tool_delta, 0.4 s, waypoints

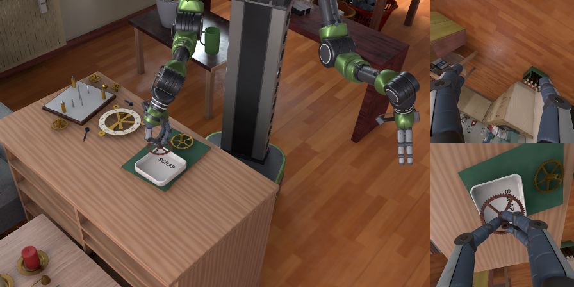R -147 1129 1261, 4 100 4, 75 -6 66, 0, tips 0 -10 145, 12 7 146, -12 8 146. L 651 1018 1120, 20 88 -43, 39 33 86, 126, tips 0 75 145, 12 -74 147, -12 -74 147. Base. Camera 2073, 3 67 74, 100 -4 0

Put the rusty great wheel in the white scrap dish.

R504498500500500500499t500509496i500493497m500493497 L503499495500500500500 B500500500
